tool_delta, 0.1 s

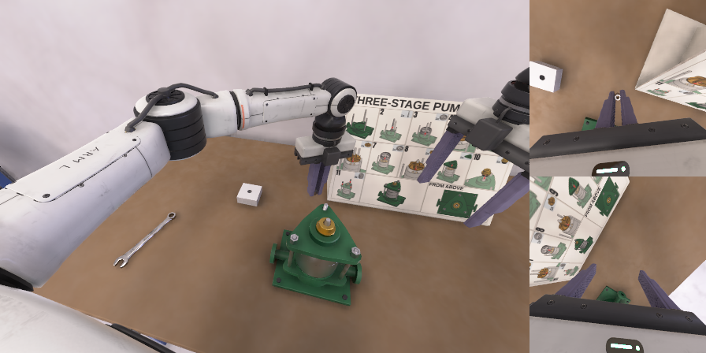R 349 297 267, 0 100 0, 21 0 -98, 100. L 139 422 404, 0 100 0, 97 0 24, 12. Base. Head 21 43. Camera 477, 0 68 74, 100 0 0

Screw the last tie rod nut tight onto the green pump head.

L494498494500500482488 B500500500
